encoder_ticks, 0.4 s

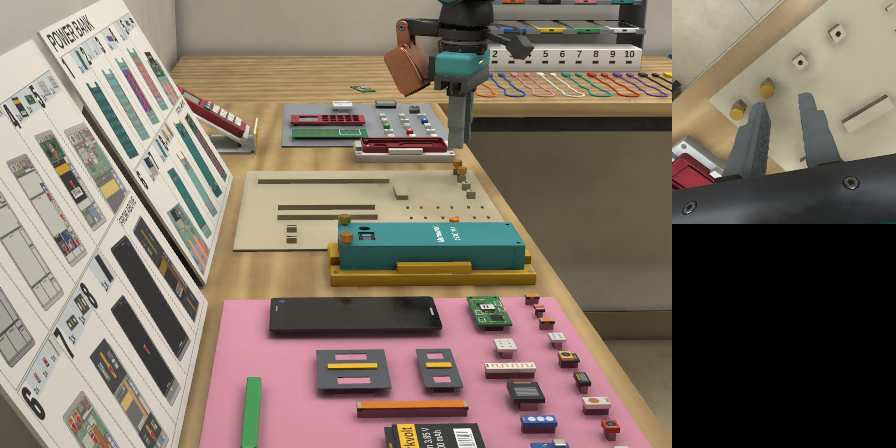R joints 41 24 76 0 80 -29, 694 -540 893, 0 0 -100, 20 98 0, 24. Camera 606 818 1208, 18 -93 -31, -98 -19 1
2509,2317,2909,2051,2962,1720,24

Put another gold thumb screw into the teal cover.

2521,2328,2914,2051,2949,1629,24
